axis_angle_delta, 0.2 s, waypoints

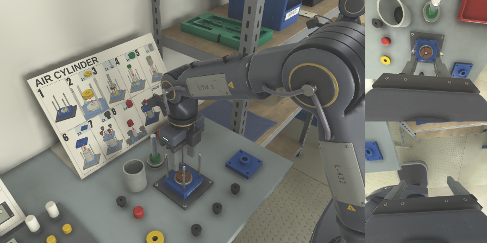R 329 -235 207, 0 0 -100, 0 -100 0, 110. L 501 194 102, 0 0 -100, 0 -100 0, 52. Base. Camera 141 588 650, 53 -58 -62, -74 -67 -1

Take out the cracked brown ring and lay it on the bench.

right position: 0.0 0.0 0.0
left position: -0.1 0.0 -1.8; rotation: -0.89 -0.32 -0.33 0.1
base: 0.0 0.0 0.0
